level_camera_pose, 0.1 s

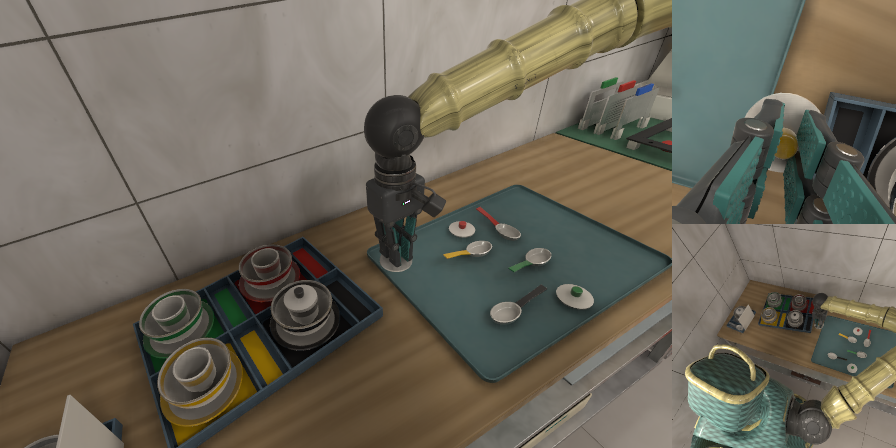R 63 426 482, 0 100 1, -87 0 -50, 13. Base. Camera 559, -6 59 80, 99 11 0
R516607371500600501413500450013 B500500500

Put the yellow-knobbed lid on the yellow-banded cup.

R504602365500600501416500446000
